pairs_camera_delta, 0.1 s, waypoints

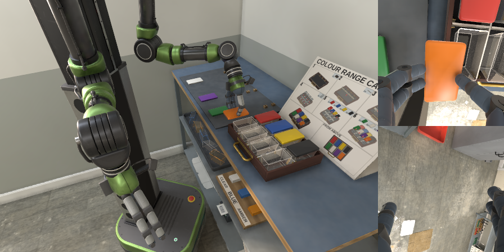R -100 222 499, 40 91 13, 45 -7 -89, 126, tips 0 -75 146, 12 74 147, -12 74 147. L 199 -72 945, 10 81 58, 30 53 -79, 42, tips 0 29 145, 12 -30 146, -12 -29 146. Base. Camera 643, -9 -79 -60

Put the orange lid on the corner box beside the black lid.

R: position x=+1 y=+1 z=+0 index index_x=+0 index_y=+0 index_z=+0 middle middle_x=+0 middle_y=+0 middle_z=+0 | L: position x=+28 y=+39 z=-54 rotation rx=+1.7 ry=-0.8 rz=+0.1 grip=-15 thumb thumb_x=+0 thumb_y=-11 thumb_z=-3 index index_x=+0 index_y=+8 index_z=-1 middle middle_x=+0 middle_y=+8 middle_z=-1 | base forward=+0 left=+0 turn_left=+0.0
